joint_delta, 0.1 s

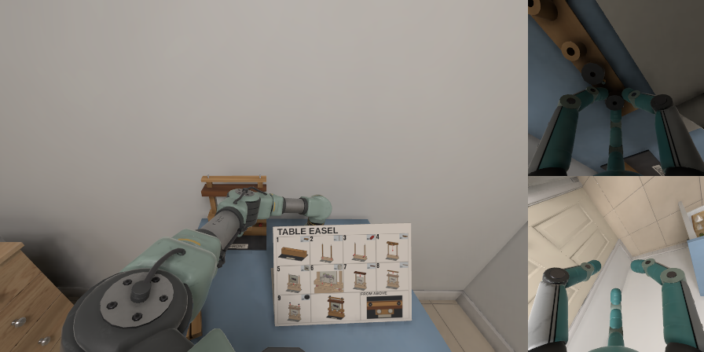R joints 123 69 -101 119 120 -117 13, 474 -409 397, 43 -23 -87, 31 95 -10, 51, tips 0 -33 146, 29 16 147, -29 17 146. L joints 66 39 -83 65 103 -89 96, 574 329 21, 0 0 -100, -73 -68 0, 24, tips 0 19 147, 18 -11 147, -18 -10 147. Torso joints 375. Base. Head 48 31. Camera 86 66 694, 57 64 -51, 74 -67 0

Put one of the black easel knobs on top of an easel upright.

R500500500500500500500499t500500500i500500499m500501500 L500500500499500501499485t500496498i496503498m504503498 B500500500 E499500
